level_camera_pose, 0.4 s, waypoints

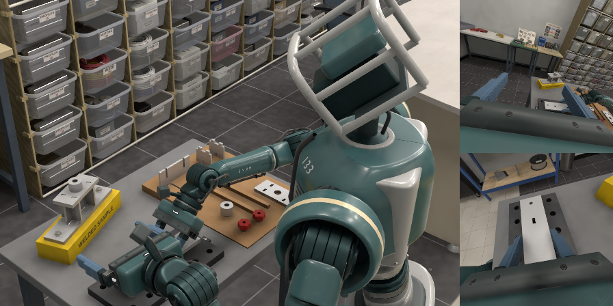R -169 1069 1242, -50 65 -57, -76 0 65, 55. L -197 762 912, -68 18 71, 72 -3 70, 110. Base. Camera 1124, 0 54 84, 100 0 0
R458767560450565443424500565055 L451690478432518571572497570110 B500500500

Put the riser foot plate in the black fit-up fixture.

R458770560450565442424500565046
